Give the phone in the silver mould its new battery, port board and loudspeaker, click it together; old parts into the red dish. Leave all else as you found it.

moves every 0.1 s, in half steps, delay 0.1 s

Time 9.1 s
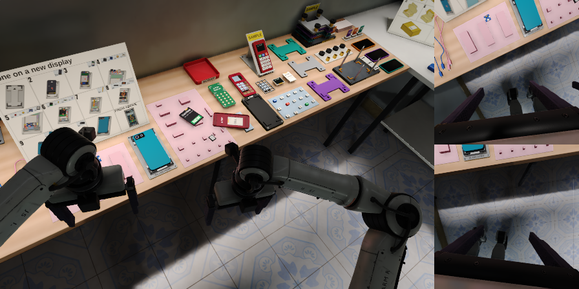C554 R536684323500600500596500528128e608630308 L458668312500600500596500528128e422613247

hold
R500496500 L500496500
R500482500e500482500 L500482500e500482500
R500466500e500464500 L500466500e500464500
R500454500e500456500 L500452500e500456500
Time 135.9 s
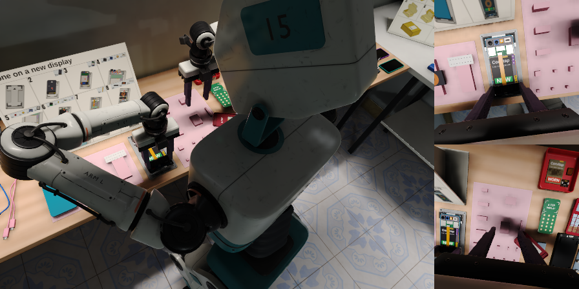C554 R506691433500600500584500554062e577618457 L478709376500600500584500555068e432618322

L500514500
L500520500
L500524500
L500530500
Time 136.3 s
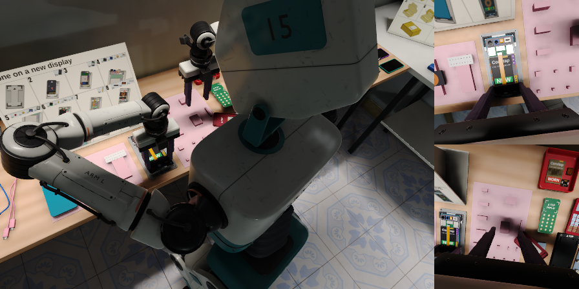C554 R506691433500600500584500554062e577618457 L478709376499600500584501555068e432619323

hold
L500528500
L500516500
L500506500
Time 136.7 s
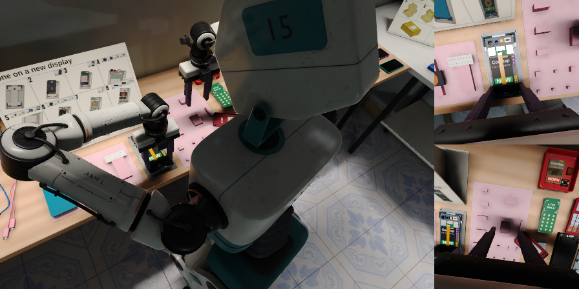C554 R506691433500600500584500554062e577618457 L478709377500600500584500555068e432619322

L500504500
hold
hold
L500504500
hold
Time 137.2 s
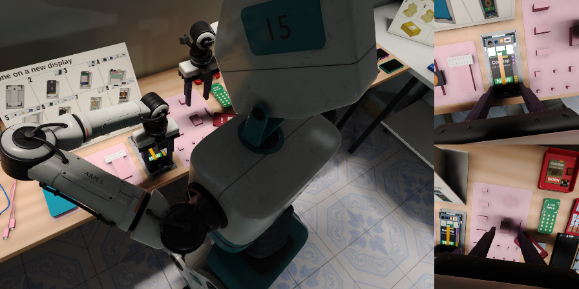C554 R506691433500600500584500554062e577618457 L478709377500600500584500555068e432619322

L500514500
L500524500
L500532500
L501538498
L501540498
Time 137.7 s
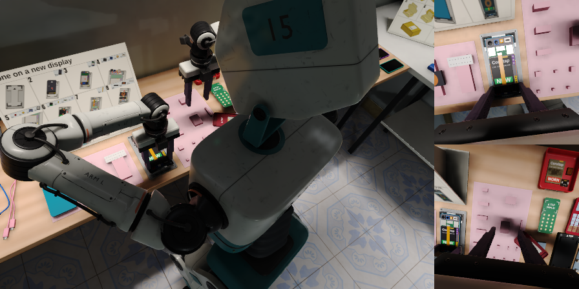C554 R506691433500600500584500554062e577618457 L478709377500600501584500555068e432619322

L501536498
L501522498e502504505
L501506498e502496501
L501504498
hold
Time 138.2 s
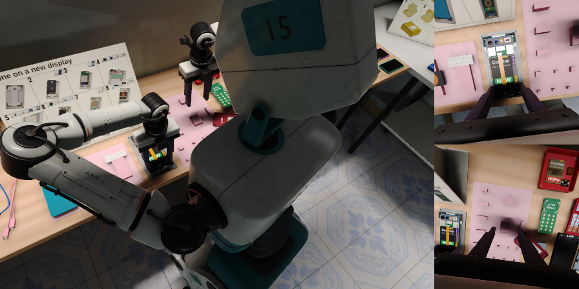C554 R506691433500600500584500554062e577618457 L478709377500600500584500555068e432619322

L500502500
hold
L500502500500500500512
hold
hold
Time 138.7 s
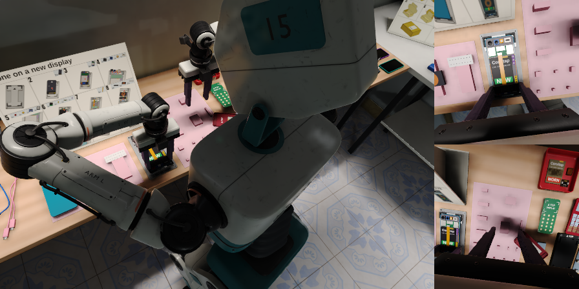C554 R506691433500600500584500554062e577618457 L478709377499600500584500555068e432618323

hold
L500502500
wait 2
L500498500
L500494500
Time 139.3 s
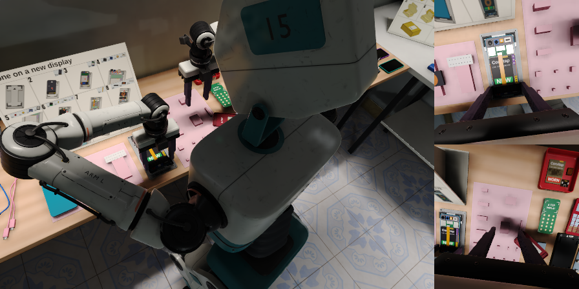C554 R506691433500600500584500554062e577618457 L478710377500600500584500555080e432619323

L500486500
L497482501
L479480502
L456480505
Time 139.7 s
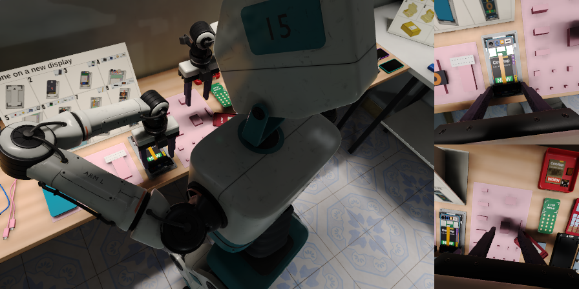C554 R506691433500600500584500554062e577618457 L478707377500600500584500555080e432618322

L431486507
L411494509
L402500509
L402504509500500500500e491512470
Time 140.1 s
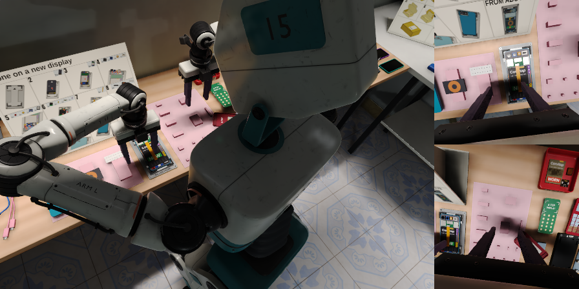C554 R506691433500600500584500554062e577618457 L462704378500600500584500555080e429619314

L410510511e494510480
L423514510
L450520504
L475520502
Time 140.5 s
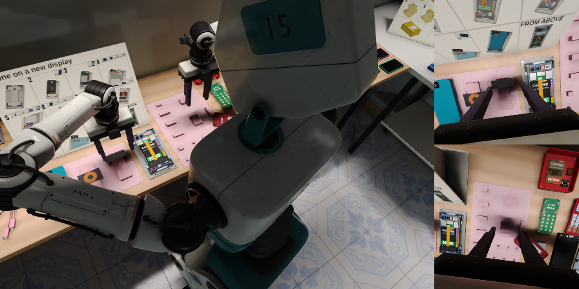C554 R506691433500600500584500554062e577618457 L443706380501600500584499555080e428622309

L490512502
hold
hold
hold
hold
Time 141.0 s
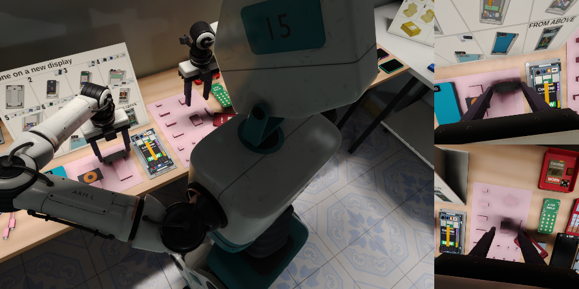C554 R506691433500600500584500554062e577618457 L441709380500600500584500555080e427624309

L500508500
L500514500
L500516500
L500512500
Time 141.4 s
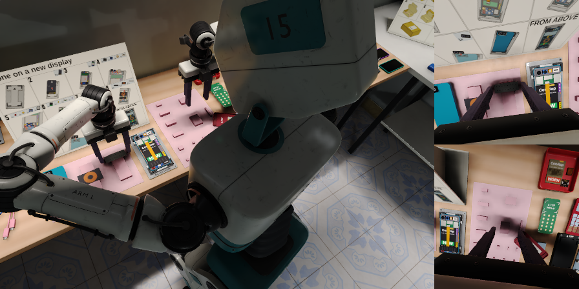C554 R506691433500600500584500554062e577618457 L442711380500600500584500555080e427624309

L500508500
L500504500
hold
hold
L500500500500500500477
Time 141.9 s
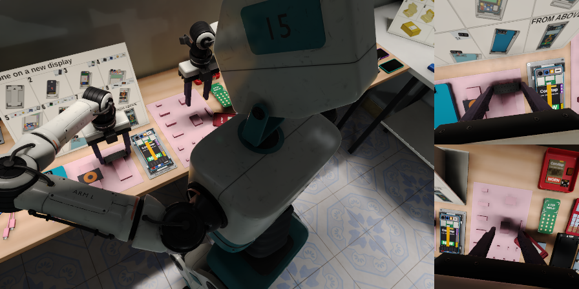C554 R506691433500600500584500554062e577618457 L442712380500600500584500555080e427625309

hold
hold
hold
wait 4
L500496500
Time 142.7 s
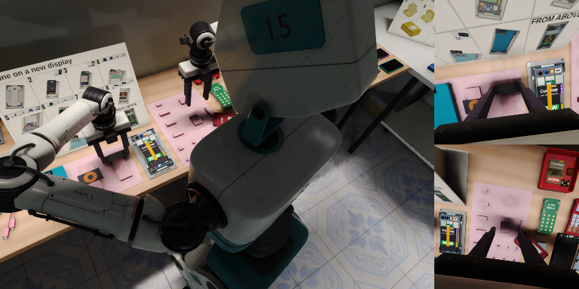C554 R506691433500600500584500554062e577618457 L442712380500600500584500555068e427625309

L500492500
L500484500
L502480501
L517476512
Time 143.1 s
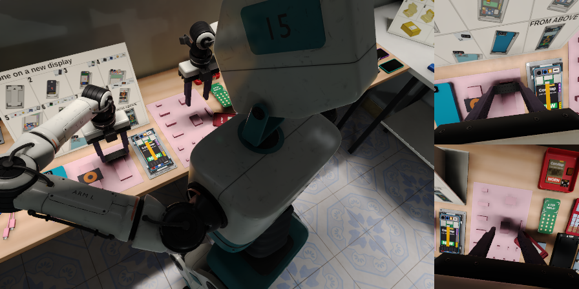C554 R506691433500600500584500554062e577618457 L442710381500600500584500555068e427624309

L534474526
L557482545e516484557
L571492557e522484573
L575500559
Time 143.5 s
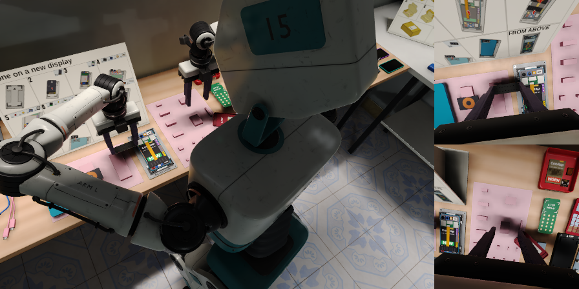C554 R506691433500600500584500554062e577618457 L451705387500600500584500555068e429622315

L568502554
L549506537
L528508521
L513506510
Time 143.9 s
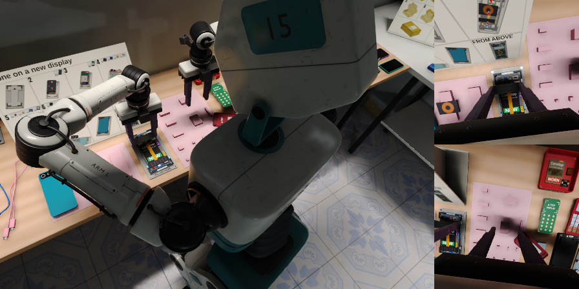C554 R506691433500600500584500554062e577618457 L463706397500600500584500555068e434621330

hold
L500500500
hold
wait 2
L498506499
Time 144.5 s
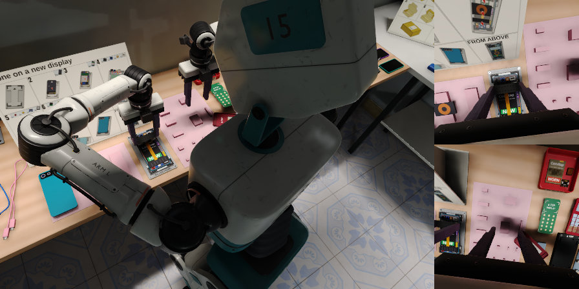C554 R506691433500600500584500554062e577618457 L464707398500600500584500555068e435621331

L498510499
L500512500
L500510500
L500510500
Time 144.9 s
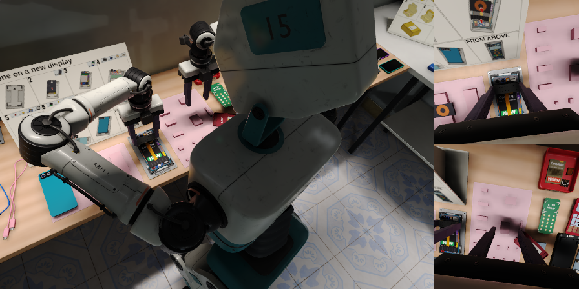C554 R506691433500600500584500554062e577618457 L464709398500600500584500555068e435622331

L500510500
L500514500
L500520500
L500524500
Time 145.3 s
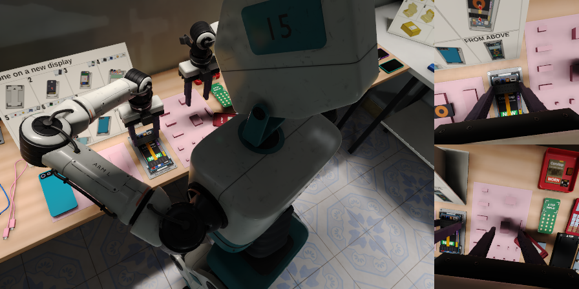C554 R506691433500600500584500554062e577618457 L464709398500600500584500555068e435623332

L500528500
L500528500
L501524498
L501514498
L501502498
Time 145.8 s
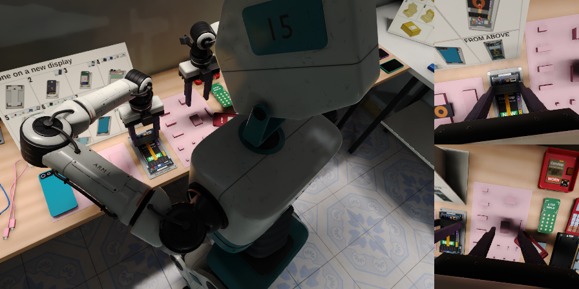C554 R506691433500600500584500554062e577618457 L464710398499600501584500555068e435623332

L500500500
hold
hold
hold
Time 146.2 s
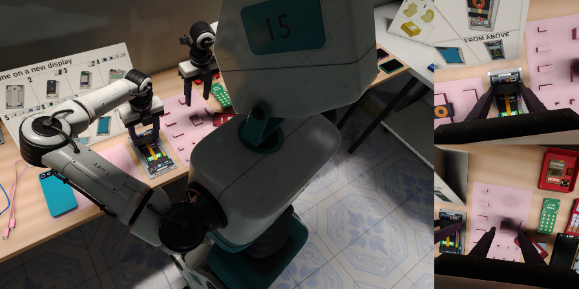C554 R506691433500600500584500554062e577618457 L464710398500600501584500555068e435623332

L500500500498500499512
hold
hold
hold
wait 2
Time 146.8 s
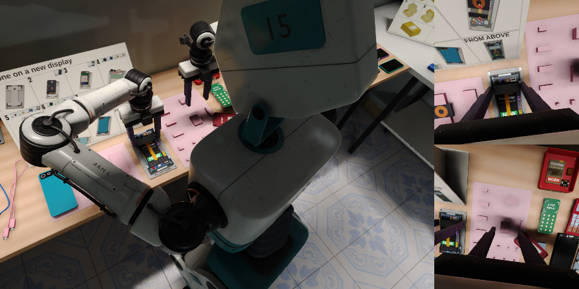C554 R506691433500600500584500554062e577618457 L464710398500600500584500555080e435623332

hold
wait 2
L500498500
L500494500
L500486500
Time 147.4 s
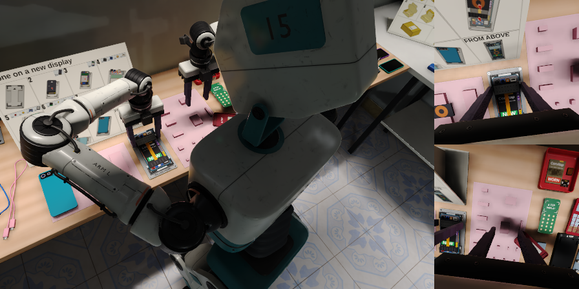C554 R506691433500600500584500554062e577618457 L464709398500600500584500555080e435623332

L497482497e501484492
L484480482
L466480463
L446486444
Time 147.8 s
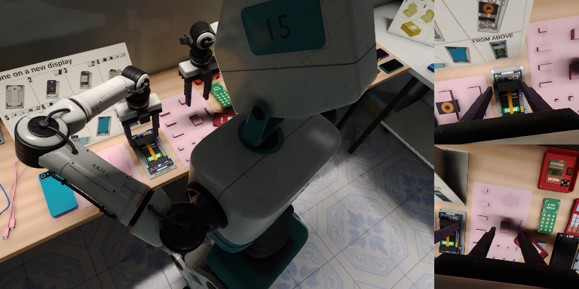C554 R506691433500600500584500554062e577618457 L462705396500600500584500555080e434621330

L431494428
L425500421
L423500421e482504402
L423500421e489506406
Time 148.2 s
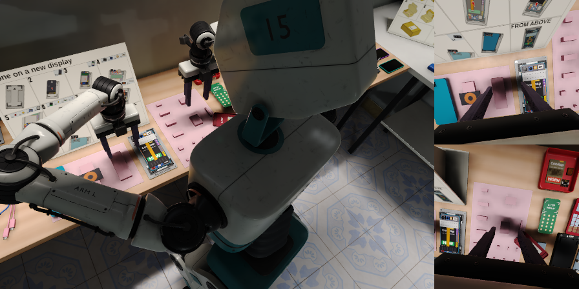C554 R506691433500600500584500554062e577618457 L447704380500600500584500555080e428621311

L425502421e494512410
L430508426e499516419
L439514436e501518433
L458520457e501516457
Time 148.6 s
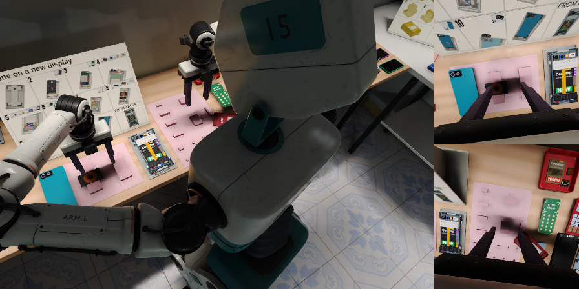C554 R506691433500600500584500554062e577618457 L431705363500600500584499555080e427624291

L477522477
L492514492
L498504499
hold
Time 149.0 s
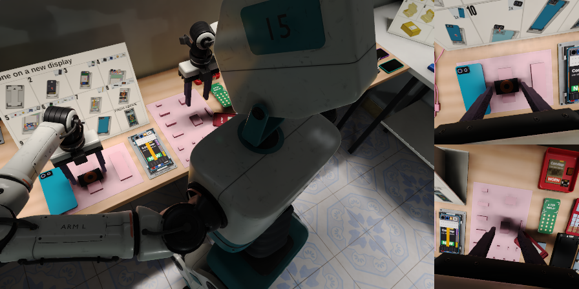C554 R506691433500600500584500554062e577618457 L427709359500600500584500555080e427627285

hold
L500508500
L500514500500498500500
L499516502
L499512502
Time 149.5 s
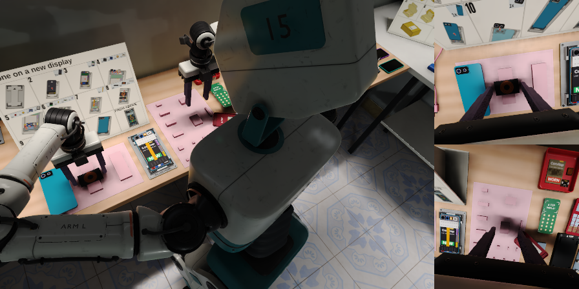C554 R506691433500600500584500554062e577618457 L427711359500600500583500555080e427627286

L500508500
hold
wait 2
L502500501500500500477
hold
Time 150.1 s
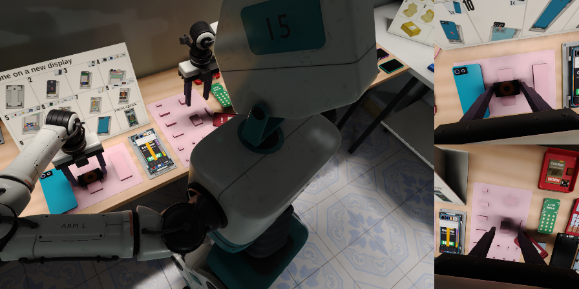C554 R506691433500600500584500554062e577618457 L427712359500600500583500556080e427628286

L500500500
hold
hold
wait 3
L500496500
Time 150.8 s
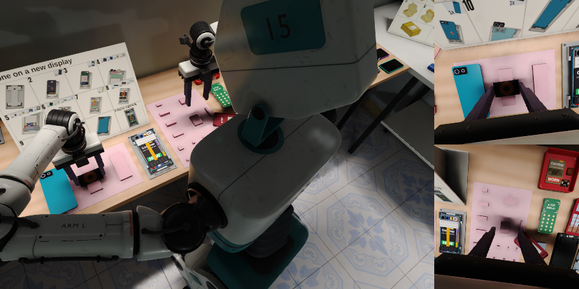C554 R506691433500600500584500554062e577618457 L427712359500600500583500556068e427628286

L500492500
L500486500
L504480502
L519476511
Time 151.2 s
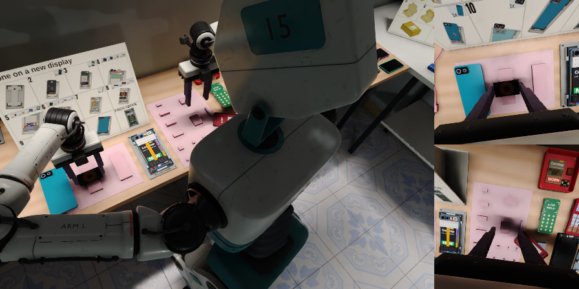C554 R506691433500600500584500554062e577618457 L427710359500600500583500556068e427627286

L538476523
L559482539
L579490550e500474559
R500500500 L590496555501502498500
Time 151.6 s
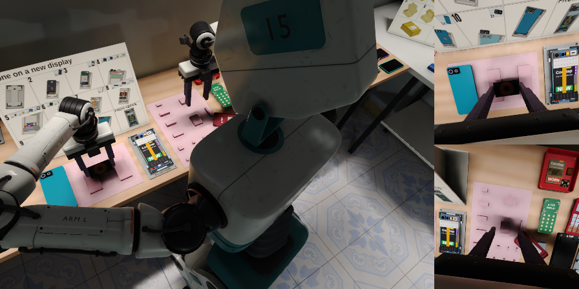C554 R506691433500600500584500554062e577618457 L437705365500600500583500556068e427625291

L591498557
L592502558
L591502557
L584502552e521486581
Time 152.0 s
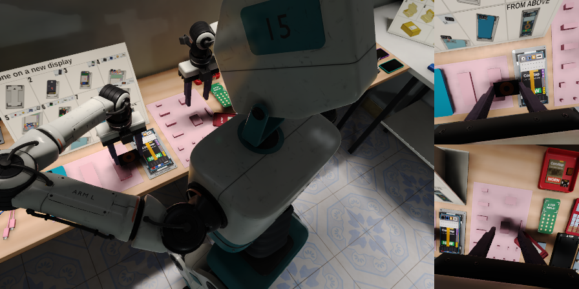C554 R506691433500600500584500554062e577618457 L457705378500600499584500555068e428621308

L574504546
L552506531
L531506520
L514504508
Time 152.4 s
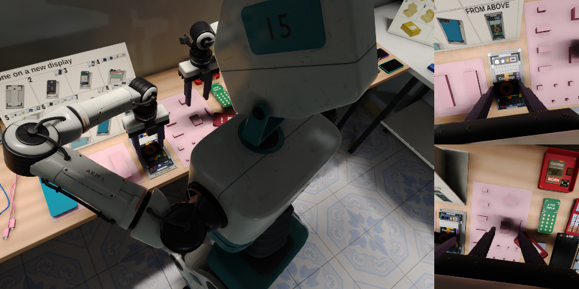C554 R506691433500600500584500554062e577618456 L471706386500600500584500555068e432619324

L504502502
hold
hold
hold
L498504499503500499500
